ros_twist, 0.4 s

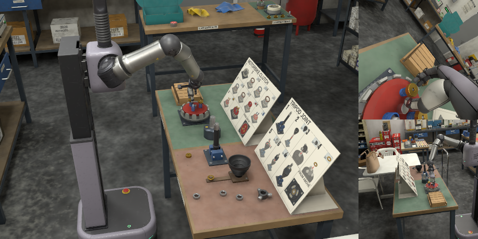R 459 46 95, 1 0 -100, 4 100 0, 35, tips 12 15 104, 20 63 105, 6 63 105, -8 34 55. Base. Camera 97 -1825 1123, 13 85 -52, 99 -17 -2

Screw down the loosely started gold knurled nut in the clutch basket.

twist: {linear: {x: 0.002, y: 0.000, z: 0.000}, angular: {x: -0.01, y: -0.02, z: 2.02}}
gripper: {position: 0.035}
thumb: {thumb_x: 0.000, thumb_y: 0.000, thumb_z: 0.000}
index: {index_x: 0.000, index_y: 0.000, index_z: 0.000}
middle: {middle_x: 0.000, middle_y: 0.000, middle_z: 0.000}
ring: {ring_x: 0.000, ring_y: 0.000, ring_z: 0.000}
cmd_vel: {linear: {x: 0.000, y: 0.000}, angular: {z: 0.000}}
